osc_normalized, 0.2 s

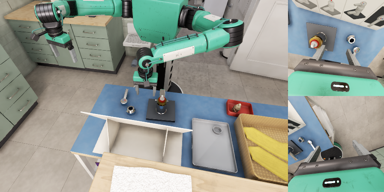R 700 -241 301, 0 0 -100, 0 -100 0, 110. L 630 173 160, -1 1 -100, 32 -95 -1, 73. Camera 1162 432 759, -61 -31 -72, -44 90 -1

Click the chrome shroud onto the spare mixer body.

[-0.001, -0.001, 0.000, 0.000, 0.000, 0.000, -1.00, 0.094, -0.203, -0.173, 0.000, 0.000, 0.000, -0.33]
